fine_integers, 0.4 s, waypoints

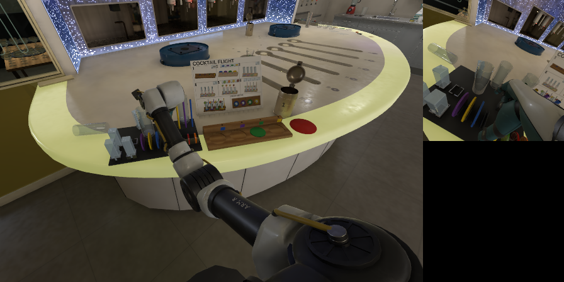R 693 -227 141, 10 25 -96, 94 -34 1, 62, tips 15 -5 124, 15 99 125, 6 43 74, -10 40 66, -22 39 59. Base. Head -35 41. Camera 66 -52 595, 60 -43 -67, -58 -81 1
69269,-22705,14097,-24336,-17100,-3443,6166,1492,-538,12448,1482,9934,12549,604,4322,7386,-984,4005,6603,-2151,3938,5941,0,0,0,-6194,7222

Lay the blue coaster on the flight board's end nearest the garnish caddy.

70638,-20925,12975,-24321,-16461,-3910,6151,1498,-532,12450,1419,9927,12535,605,4323,7397,-991,3994,6572,-2162,3976,5920,3,23,0,-6174,7217
